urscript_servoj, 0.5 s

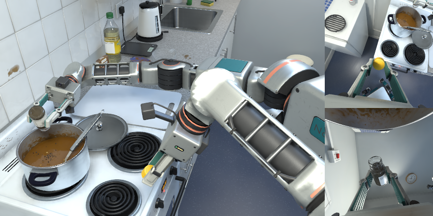R joints 85 52 -81 29 -32 92 49, 753 -514 263, 60 80 0, -78 59 -21, 41. L joints 114 -3 -81 74 -115 97 11, 556 -160 286, 32 -32 -89, -65 -76 4, 37. Torso joints 289. Camera 756 296 807, -36 -74 -57, -90 44 0
servoj([1.4913, 0.9145, -1.4178, 0.4987, -0.5609, 1.6076, 0.8601]) # right
rq_move(182) # right
servoj([1.9818, -0.0466, -1.4186, 1.2915, -2.0115, 1.6855, 0.1926]) # left
rq_move(189) # left
set_torso([0.289])

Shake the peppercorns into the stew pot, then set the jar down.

servoj([1.4913, 0.9156, -1.4173, 0.5015, -0.5599, 1.6056, 0.8611]) # right
rq_move(199) # right
servoj([1.9819, -0.0464, -1.4186, 1.2923, -2.0115, 1.6856, 0.1931]) # left
rq_move(255) # left
